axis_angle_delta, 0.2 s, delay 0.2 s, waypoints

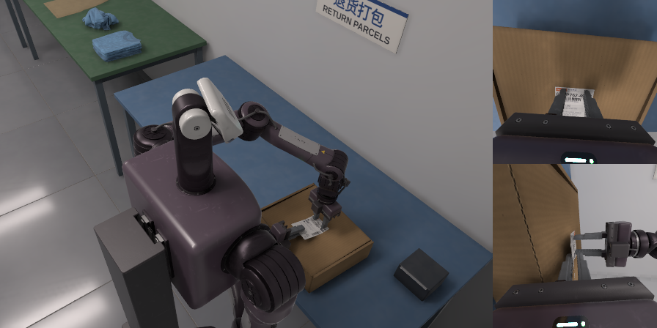R 456 23 913, 97 -10 -21, 21 -2 98, 9. L 546 12 906, 0 0 -100, -10 -99 0, 33. Base. Camera -237 -498 2042, 46 55 -70, 78 -62 4

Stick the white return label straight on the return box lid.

right position: 0.0 0.0 0.0; rotation: 0.74 -0.62 0.26 0.1; gripper: 0.9
left position: 0.0 0.0 0.0; rotation: -0.51 -0.59 0.63 0.6
base: 0.0 0.0 0.0
